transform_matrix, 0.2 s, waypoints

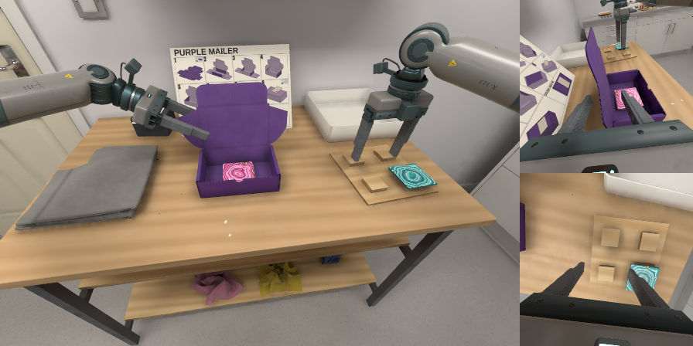R 563 -397 96, 0 0 -100, 3 -100 0, 104. L 701 54 137, -3 -87 -50, -100 4 0, 70. Base. Camera 138 -14 462, 73 -11 -67, -16 -99 0
right matrix: 1.000 0.030 0.003 0.563 0.030 -1.000 0.005 -0.397 0.003 -0.005 -1.000 0.096; gripper: 0.104
left matrix: -0.021 -0.999 -0.035 0.701 -0.497 0.041 -0.867 0.054 0.868 -0.001 -0.497 0.137; gripper: 0.070
base: 0.000 0.000 0.000

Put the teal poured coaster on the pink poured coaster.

right matrix: 0.999 0.037 0.002 0.545 0.037 -0.999 -0.002 -0.473 0.002 0.002 -1.000 0.090
left matrix: -0.021 -0.999 -0.034 0.701 -0.496 0.040 -0.868 0.054 0.868 -0.001 -0.496 0.137
